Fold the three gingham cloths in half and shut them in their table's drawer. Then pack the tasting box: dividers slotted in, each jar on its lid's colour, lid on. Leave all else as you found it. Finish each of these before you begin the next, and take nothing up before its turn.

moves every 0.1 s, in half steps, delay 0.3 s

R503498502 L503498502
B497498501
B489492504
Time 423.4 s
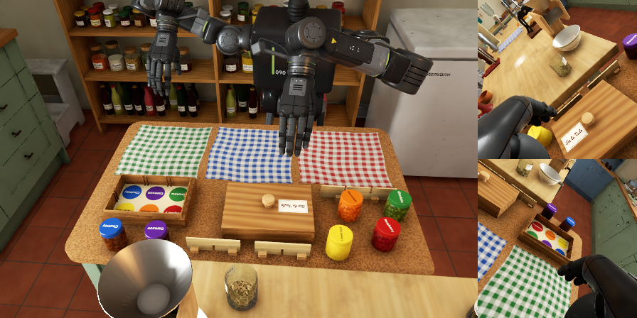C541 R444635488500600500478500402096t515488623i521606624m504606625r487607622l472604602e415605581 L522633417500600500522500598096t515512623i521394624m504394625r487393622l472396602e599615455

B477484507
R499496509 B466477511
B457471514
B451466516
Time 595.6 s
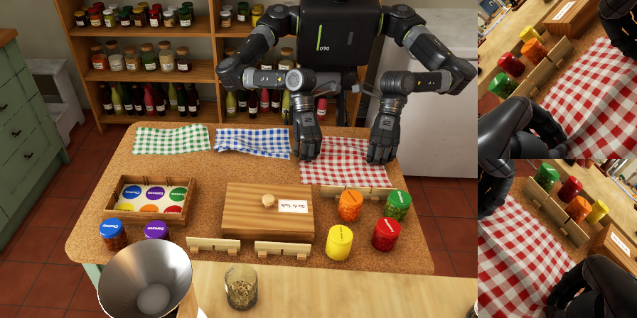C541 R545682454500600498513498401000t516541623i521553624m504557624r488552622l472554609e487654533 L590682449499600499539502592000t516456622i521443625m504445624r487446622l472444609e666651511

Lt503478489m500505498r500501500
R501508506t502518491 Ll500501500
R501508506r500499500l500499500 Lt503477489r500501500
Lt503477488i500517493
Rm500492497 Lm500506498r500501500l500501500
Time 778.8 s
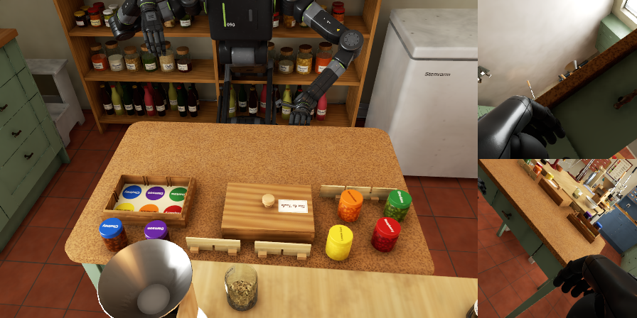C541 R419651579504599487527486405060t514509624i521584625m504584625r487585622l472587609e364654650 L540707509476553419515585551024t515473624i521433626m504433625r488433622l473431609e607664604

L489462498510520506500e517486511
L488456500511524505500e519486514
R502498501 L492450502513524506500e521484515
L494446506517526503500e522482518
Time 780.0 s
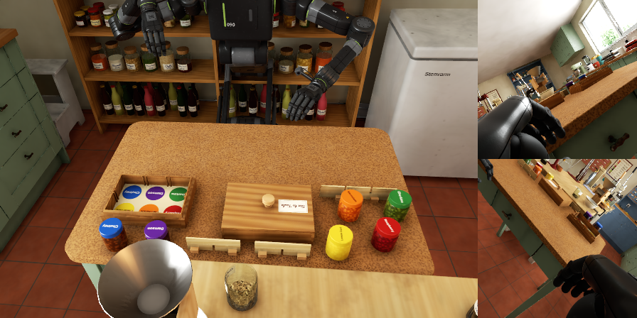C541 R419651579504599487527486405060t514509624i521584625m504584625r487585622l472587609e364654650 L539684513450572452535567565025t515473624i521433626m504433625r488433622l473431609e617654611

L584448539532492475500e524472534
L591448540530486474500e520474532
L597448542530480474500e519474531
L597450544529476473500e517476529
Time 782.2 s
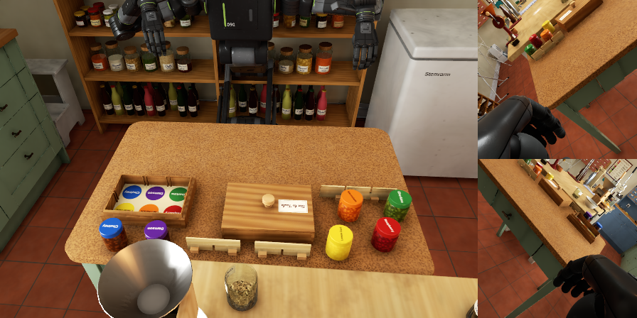C541 R419651579504599487527486405060t514509624i521584625m504584625r487585622l472587609e364654650 L596653542500600497511503599025t515473624i521433626m504433625r488433622l473431609e630638633

Lt500524496m502474498r503512458l505524458
Lt500512497i501490498m501485498r501503474l503509464
Li500496500r500500488
Li500499500r500500495l500498495
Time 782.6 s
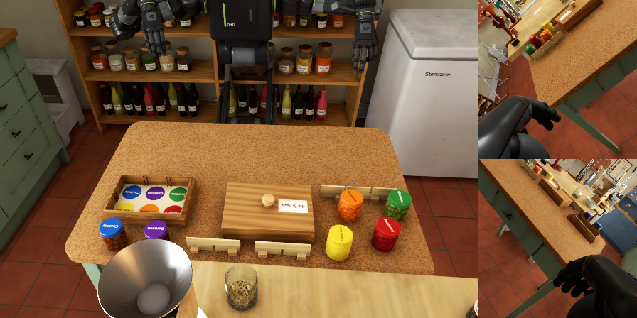C541 R419651579504599487527486405060t514509624i521584625m504584625r487585622l472587609e364654650 L596653542500600497511503599087t515505625i523401626m505404627r491460587l478457588e630638633

Lr499500496l500500498
Ll500500499
Lr500500499 B504500500
B512499500
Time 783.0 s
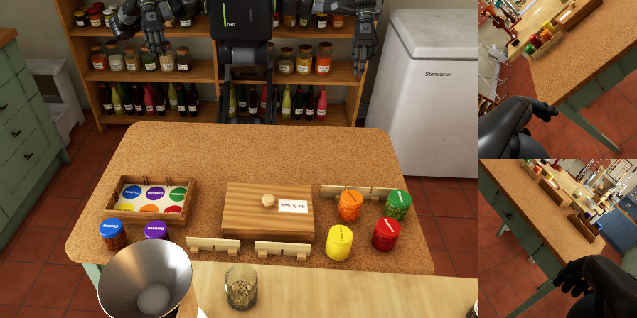C541 R419651579504599487527486405060t514509624i521584625m504584625r487585622l472587609e364654650 L596653542500600497511503599096t515512623i524394624m506394626r490460567l479461561e630638633

B521498500
B529498500
B536497500
B543497500
B550496500
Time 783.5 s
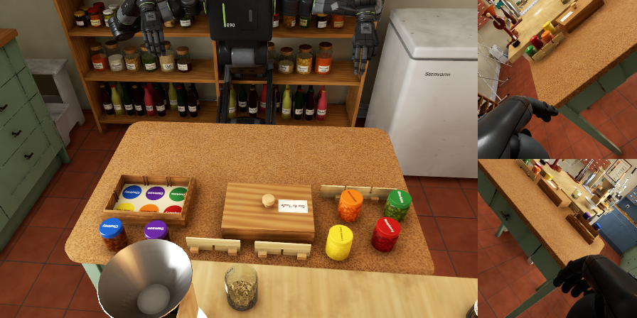C541 R419650576504599486527486405060t514509624i521584625m504584625r487585622l472587609e363654645 L595653539499600496511504599096t515512623i524394624m506394626r490460566l479461560e629638628

B556496500
B561495500
B565495500
B568494499
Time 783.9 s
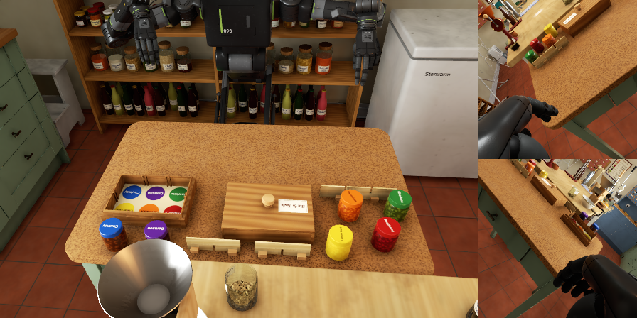C541 R415651559504599486527486405060t514509624i521584625m504584625r487585622l472587609e360654629 L592653522500600496511504599096t515512623i524394624m506394626r490460566l479461560e626638612

B570494499
B571494500
B572495500
B571495500
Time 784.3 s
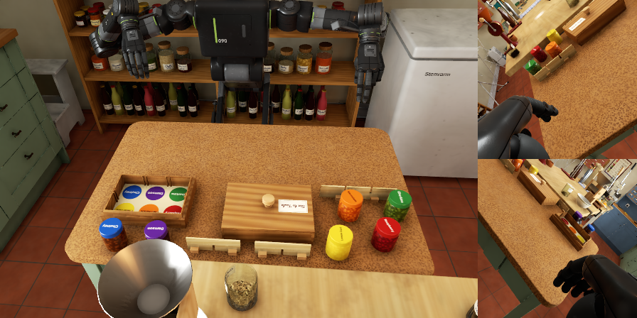C541 R410651533504599487527486405060t514509624i521584625m504584625r487585622l472587609e355654603 L587653495500600496511504599096t515512623i524394624m506394626r490460566l479461560e621638585

B570495500
B568494500
B563495499
B557495499
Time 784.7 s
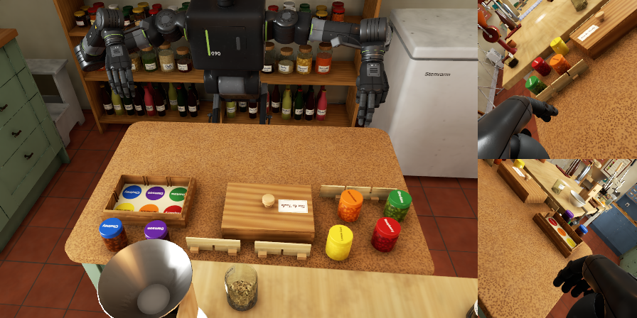C541 R405651504504599487527486405060t514509624i521584625m504584625r487585622l472587609e349654574 L581654466500600497512503599096t515512623i524394624m506394626r490460566l479461560e616638557

B553496500
B547496500
B540497500
B533498500
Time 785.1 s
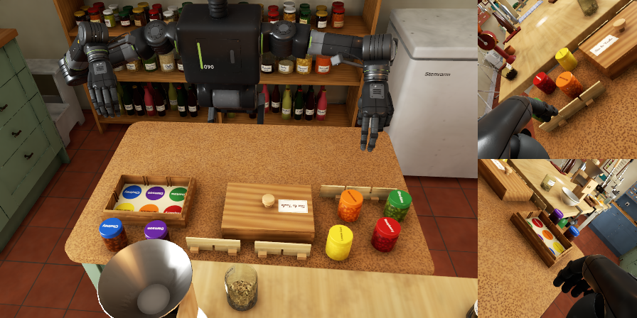C541 R399651478504599487527486405060t514509624i521584625m504584625r487585622l472587609e344654548 L576654440500600497512503599096t515512623i524394624m506394626r490460566l479461560e611638531

B525498500
B517499500
hold
hold
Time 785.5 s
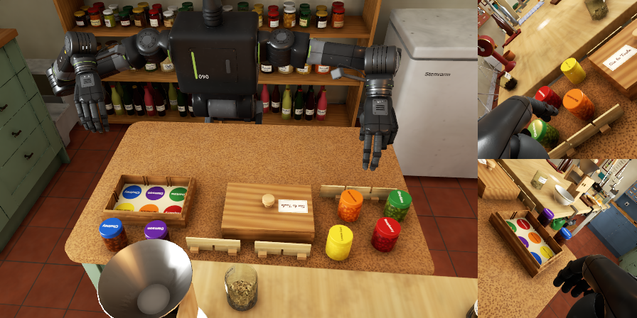C541 R396651460504599487527486405060t514509624i521584625m504584625r487585622l472587609e341654531 L573654423500600497512503599096t515512623i524394624m506394626r490460566l479461560e607638514

hold
hold
hold
hold
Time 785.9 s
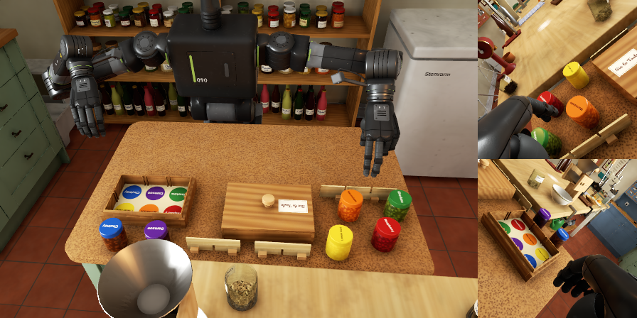C541 R395651456504599487527486405060t514509624i521584625m504584625r487585622l472587609e340654527 L572653419500600497512503599096t515512623i524394624m506394626r490460566l479461560e607637510

hold
hold
L500500500t500497501i500501501m500501500
L498504496t500492502i500502501
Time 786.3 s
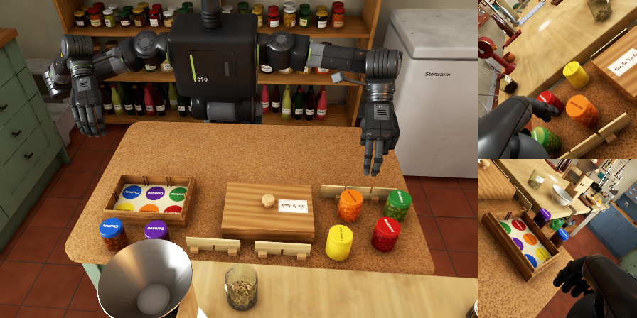C541 R396651457504599487527486405060t514509624i521584625m504584625r487585622l472587609e340655527 L572654419500600497512503599096t515512623i524394624m506394626r490460566l479461560e607638509

L497510493503498499500t500482503i500507502m500507500r500500498l500500498
L495514492t500493501i500506501m500504500r499500500l501500500
L495516490503498499500t500493499i500510500m500508500
L496516491503500499500t500495499i500510500m500511500r500500501l500500501
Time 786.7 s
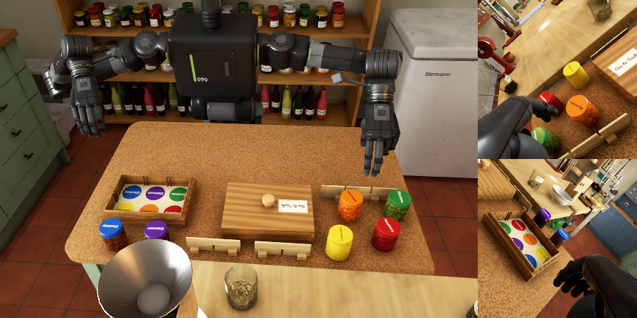C541 R396651457504599487527486405060t514509624i521584625m504584625r487585622l472587609e340654527 L572654419500600497512503599096t515509624i523396625m506395626r490460566l479461560e606638509

L495516492503500499500t500493499i500510499m500511500
L495516492t500490500i500510500m501512500
L495516492t500489500i500510500m501512500
L497516493t500489500i500512500m500512500
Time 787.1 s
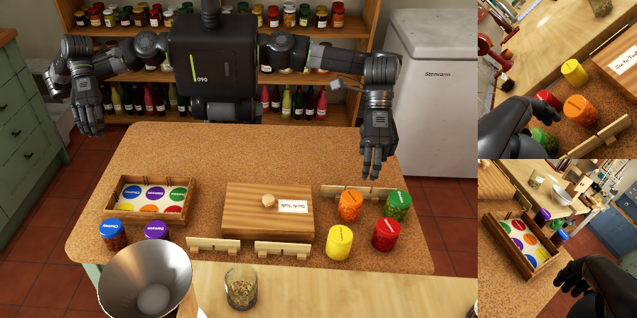C541 R396651457504599487527486405060t514509624i521584625m504584625r487585622l472587609e340654527 L571657417500600499511501599075t515496625i523407626m506405626r490460566l479461560e606639507

L497516493t500495500i500507500m500508500
L497518493t501494499i500504499m500504499r500500499l500500499
L497518493t500501500i500502500m500502500r500499500l501500500
L497518493t500496500i500505500m500506500r500500501
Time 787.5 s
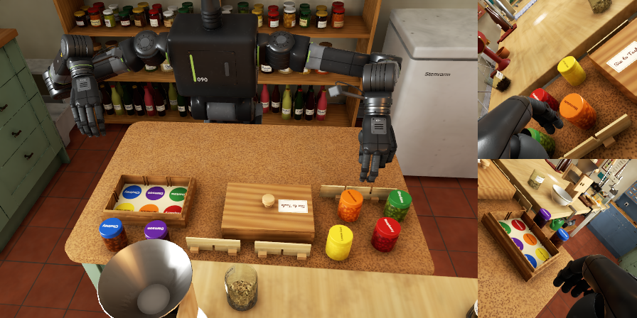C541 R396651457504599487527486405060t514509624i521584625m504584625r487585622l472587609e340654527 L571661415500600499511501599049t515484625i523421626m507420626r490460566l479461560e605640506

L497516493t500492500i500509500m500510500r500500501
L498518496t500494499i500502499m500503499r500500499
L497518498t500499500i500501500m500501500r500500499
L498518499t500497500i500504500m500505500
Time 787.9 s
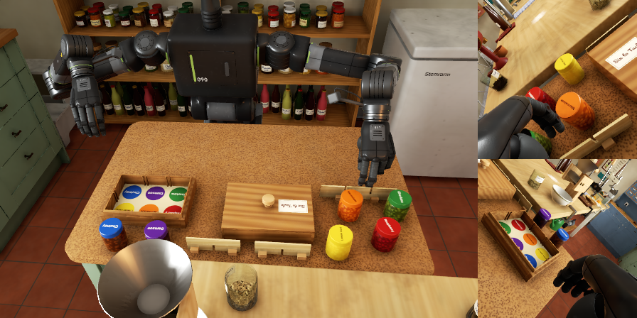C541 R396651457504599487527486405060t514509624i521584625m504584625r487585622l472587609e340654527 L570664414500600499511501599040t515481624i523426625m506425625r490460566l479461559e605641505

L498516499t500498501i500503501m500504501
L500518500t500496500i500504500m500505500
L500518500t500496500i500504500m500503500
L500518500t500493498i500504499m500504498l500500499
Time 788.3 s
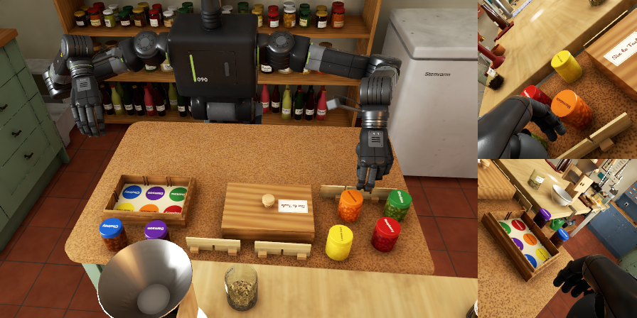C541 R396651457504599487527486405060t514509624i521584625m504584625r487585622l472587609e340654527 L570668413500600499511501599029t515476624i523431625m506431625r490460566l479461560e605642505

L500518500t501484496i499508498m499508497r500500497l500500498
L499518502t500501500i501500500m499500500r500500501l499500500
L499516502t500496499i500503500m500502500r500500499l500500499
L499510502t499507502i501498501m501497502r500500502l500500501
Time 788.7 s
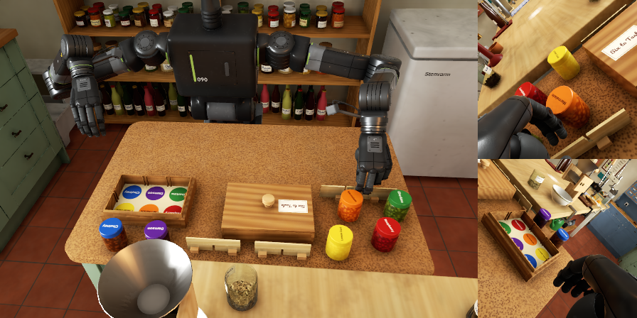C541 R396651457504599487527486405060t514509624i521584625m504584625r487585622l472587609e340654527 L570672412500600499511501599018t515470624i523436625m506437625r490460566l479461559e605642506

Lt500497500i500501500m500501500r499500500
Lt499504502i500498501m500498501r500500501
Li500498501
hold
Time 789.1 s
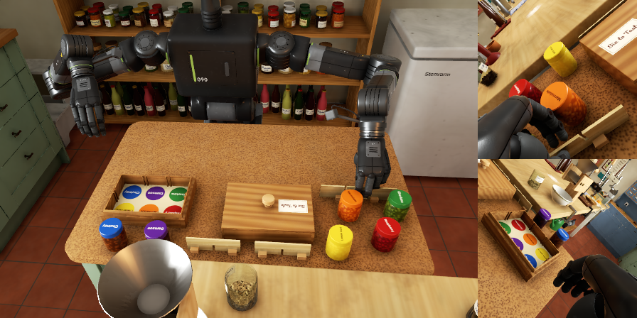C541 R396651457504599487527486405060t514509624i521584625m504584625r487585622l472587609e340654527 L570675412500600499511501599010t516465623i523440625m506440624r490460565l479461558e605643506

hold
L500498500t500498500i500502500
Lt501491498i500505499m500503499r500500499
Lt502483495i499509497m500507497r500500497l500499498
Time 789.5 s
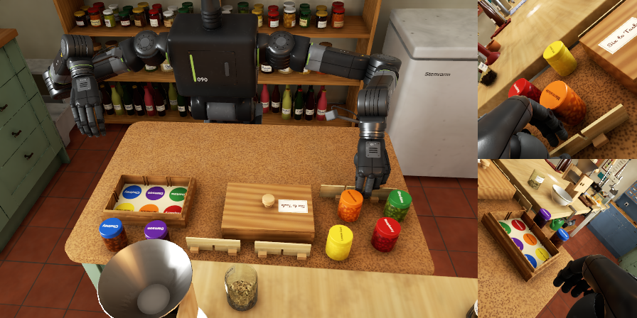C541 R396651457504599487527486405060t514509624i521584625m504584625r487585622l472587609e340654527 L570676412500600499511501599015t515468625i524438626m506438625r490460566l479461559e605643507

Lt502478492i498511496m500511496l501500497
Lt499503501i500501500m500502501r500500501l500500501
Lt500501500m500499501
Lt501489496i499506498m499504498r500499500l500499500
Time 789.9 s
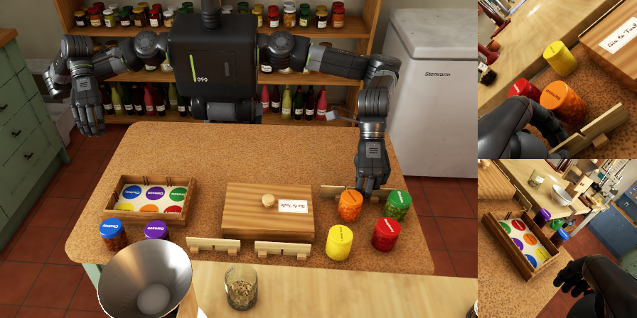C541 R396651457504599487527486405060t514509624i521584625m504584625r487585622l472587609e340654527 L570676412500600499511501599003t516460623i523443625m506441624r490460565l478461559e605643506

Lt503476489i498511496m499510495r500500497l501500497
Lt503476488i498512495m499511494l501499497
Li498514494m500512494r500500497l501500498
Lt503478489r500500497l500500498
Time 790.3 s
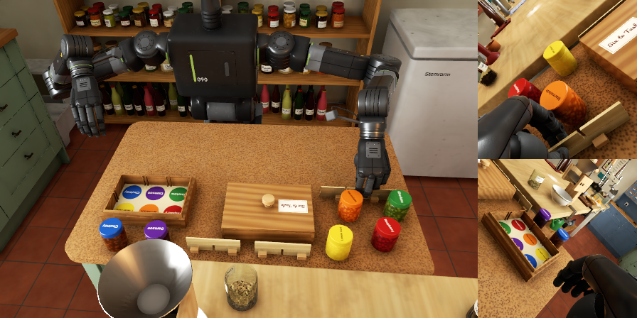C541 R396651457504599487527486405060t514509624i521584625m504584625r487585622l472587609e340654527 L570676412500600499511501599001t516459623i523443625m506443624r490460565l478461559e605643506

Ll500500498
Lr500500497l500500498
hold
Lr500499498l500499498
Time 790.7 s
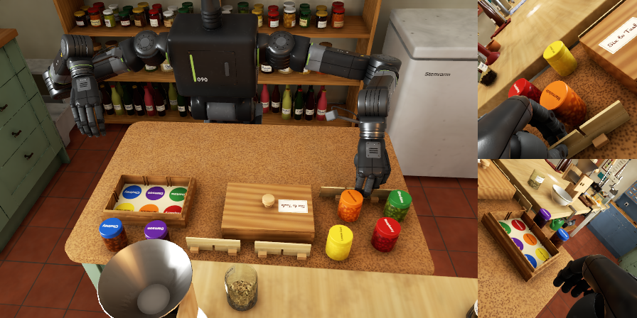C541 R396651457504599487527486405060t514509624i521584625m504584625r487585622l472587609e340654527 L570676412500600499511501599000t516457622i525444625m507444624r490460561l479460555e605643506

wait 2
L499494502r499499499l500499499
L499490502
L499482502502500501500
L499472502503498499500i496514494r500499499l500500499
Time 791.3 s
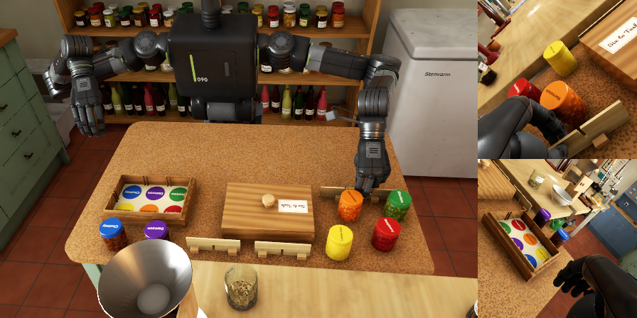C541 R396651457504599487527486405060t514509624i521584625m504584625r487585622l472587609e340654527 L570676412500600499510501599000t516457622i525444625m508444624r491459558l478459552e605643506

L492454505
L485438512
L474438515
L465448514
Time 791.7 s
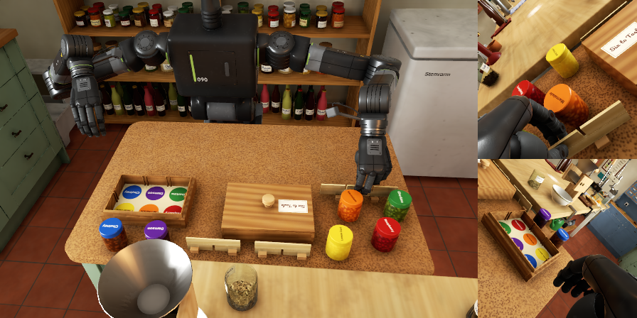C541 R396651457504599487527486405060t514509624i521584625m504584625r487585622l472587609e340654527 L570672412500600501510499600000t516457622i524444625m508444624r490458556l478458551e605643506

L452462513
L440468512
L433474513
L426476513
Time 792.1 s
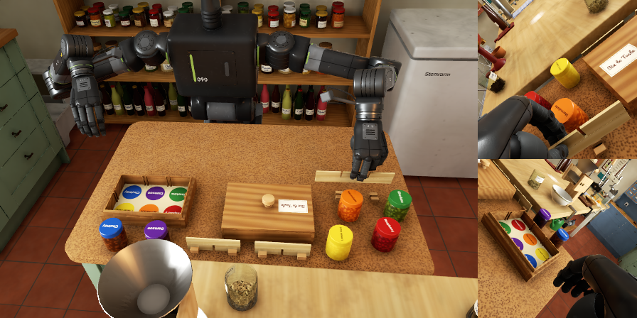C541 R396651457504599487527486405060t514509624i521584625m504584625r487585622l472587609e340654527 L565662414500600501510499600000t516457622i524444625m508444624r490458556l478458551e604642503

L423480513e477500457
L421484514
L423490513
L424494512
